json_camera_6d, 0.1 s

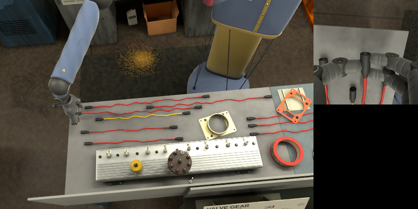R -442 56 1426, 2 41 91, -8 -91 41, 9, tips 0 -17 157, 15 15 159, -15 14 159. Base. Camera 1350, -3 -41 -91
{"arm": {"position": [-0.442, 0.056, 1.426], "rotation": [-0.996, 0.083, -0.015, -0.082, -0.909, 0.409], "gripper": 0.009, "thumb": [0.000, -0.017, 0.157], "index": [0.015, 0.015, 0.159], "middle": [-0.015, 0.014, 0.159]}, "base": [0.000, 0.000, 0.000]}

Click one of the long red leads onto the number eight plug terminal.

{"arm": {"position": [-0.441, 0.056, 1.425], "rotation": [-0.997, 0.073, -0.007, -0.069, -0.906, 0.417], "gripper": 0.000, "thumb": [0.000, 0.004, 0.144], "index": [0.015, -0.004, 0.149], "middle": [-0.015, -0.004, 0.150]}, "base": [0.000, 0.000, 0.001]}
